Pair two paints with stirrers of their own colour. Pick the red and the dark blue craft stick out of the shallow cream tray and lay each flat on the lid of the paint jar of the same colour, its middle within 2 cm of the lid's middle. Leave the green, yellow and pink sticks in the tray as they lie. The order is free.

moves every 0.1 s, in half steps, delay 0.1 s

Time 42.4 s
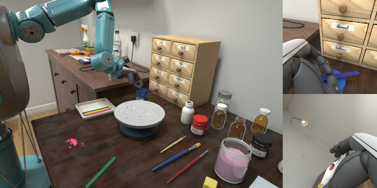C524 R390528292592489537536490407096t515488623i521606624m504606625e287580328 L506573434563576486479500402000t518465606i519444608m507456566e460480454

L499502498
L497506499499500503500
L498510501
L500510500
L500510500
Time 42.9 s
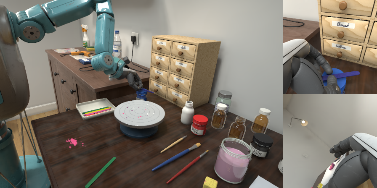C524 R390528292592489537536490407096t515488623i521606624m504606625e287580328 L506575434562577486479500402000t518465606i519444608m507456567e460482455

L500510500
L500510500
L500510500
L500500500
hold
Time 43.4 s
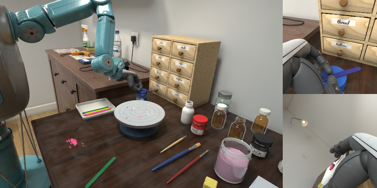C524 R389528292592488537536490407096t515488623i521606624m504606625e287580328 L506576434563577486479500402000t518465606i519445608m507456567e461483455

hold
hold
hold
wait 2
Lt500499500i500501500
Lt500501500i500499500
